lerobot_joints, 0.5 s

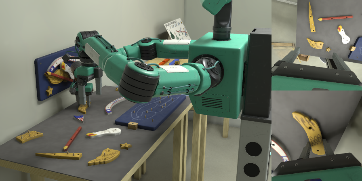R joints 88 1 -107 45 -92 84 -59, 765 -61 17, 6 -26 -96, 97 25 -1, 41. L joints 137 76 -120 119 107 -99 41, 448 410 248, 0 0 -100, 0 -100 0, 110. Torso joints 611. Base. Camera -251 1619 715, 37 -88 -31, -92 -39 0
{"right_j1.pos": 88.3, "right_j2.pos": 1.0, "right_j3.pos": -107.5, "right_j4.pos": 44.7, "right_j5.pos": -92.2, "right_j6.pos": 84.4, "right_j7.pos": -59.5, "right_grip.pos": 37, "left_j1.pos": 136.8, "left_j2.pos": 75.8, "left_j3.pos": -120.0, "left_j4.pos": 118.5, "left_j5.pos": 106.7, "left_j6.pos": -98.6, "left_j7.pos": 41.1, "left_grip.pos": 100, "t1.pos": 610.7, "forward.pos": 0.0, "left.pos": 0.0, "turn_left.pos": 0.0}

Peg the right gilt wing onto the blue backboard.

{"right_j1.pos": 92.9, "right_j2.pos": 2.8, "right_j3.pos": -105.9, "right_j4.pos": 48.5, "right_j5.pos": -90.3, "right_j6.pos": 89.1, "right_j7.pos": -56.4, "right_grip.pos": 29, "left_j1.pos": 136.8, "left_j2.pos": 75.8, "left_j3.pos": -120.0, "left_j4.pos": 118.6, "left_j5.pos": 106.7, "left_j6.pos": -98.6, "left_j7.pos": 41.1, "left_grip.pos": 100, "t1.pos": 610.8, "forward.pos": -0.1, "left.pos": 0.1, "turn_left.pos": 0.0}
